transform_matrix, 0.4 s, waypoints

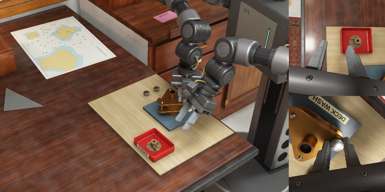R 463 49 97, 0 0 -100, -86 51 0, 25. L 591 246 181, 56 -2 -83, -3 -100 0, 37. Base. Camera 1146 1081 1065, -35 -71 -62, -90 44 1
right matrix: -0.511 -0.859 -0.001 0.463 -0.859 0.511 0.001 0.049 -0.001 0.001 -1.000 0.097; gripper: 0.025
left matrix: 0.826 -0.032 0.563 0.591 -0.027 -1.000 -0.016 0.246 0.563 -0.002 -0.827 0.181; gripper: 0.037
base: 0.000 0.000 0.000

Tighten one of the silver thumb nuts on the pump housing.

right matrix: -0.830 -0.558 -0.001 0.464 -0.558 0.830 0.001 0.050 0.001 0.001 -1.000 0.097; gripper: 0.015
left matrix: 0.826 -0.032 0.562 0.591 -0.027 -0.999 -0.016 0.246 0.562 -0.002 -0.827 0.181
